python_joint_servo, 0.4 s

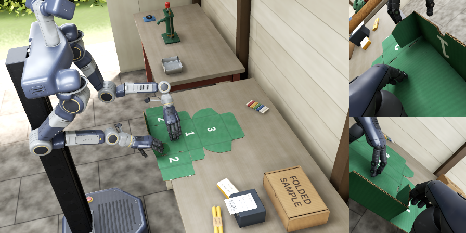R joints 16 -39 -22 110 -31 -18 20, 350 -127 57, 33 0 -94, 94 -2 33, 66, tips 15 6 125, 21 88 125, 4 88 125, -12 89 122, -28 90 109. L joints 1 25 -15 62 44 -79 -84, 469 36 16, 2 -1 -100, 1 100 -1, 96, tips 15 12 123, 21 -104 125, 4 -106 125, -13 -107 122, -28 -104 102. Torso joints 662. Base. Camera 256 -1456 1314, 13 77 -62, 97 -22 -8
right.servo_j([0.281, -0.687, -0.380, 1.922, -0.547, -0.313, 0.348])
right.gripper.move(0.066)
right.move_thumb(0.015, 0.006, 0.125)
right.move_index(0.021, 0.088, 0.125)
right.move_middle(0.004, 0.088, 0.125)
right.move_ring(-0.012, 0.089, 0.122)
right.move_little(-0.028, 0.090, 0.109)
left.servo_j([0.018, 0.433, -0.258, 1.086, 0.760, -1.386, -1.464])
left.gripper.move(0.096)
left.move_thumb(0.015, 0.012, 0.123)
left.move_index(0.021, -0.104, 0.125)
left.move_middle(0.004, -0.106, 0.125)
left.move_ring(-0.013, -0.107, 0.122)
left.move_little(-0.028, -0.104, 0.102)
torso.move(0.662)
base.move(0.000, 0.000, 0.000)

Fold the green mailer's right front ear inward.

right.servo_j([0.369, -0.648, -0.498, 1.899, -0.591, -0.388, 0.351])
right.gripper.move(0.051)
right.move_thumb(0.015, 0.020, 0.124)
right.move_index(0.021, 0.079, 0.125)
right.move_middle(0.004, 0.083, 0.124)
right.move_ring(-0.012, 0.082, 0.122)
right.move_little(-0.028, 0.084, 0.109)
left.servo_j([0.010, 0.436, -0.272, 1.067, 0.726, -1.384, -1.447])
left.gripper.move(0.088)
left.move_index(0.021, -0.106, 0.124)
left.move_middle(0.006, -0.097, 0.127)
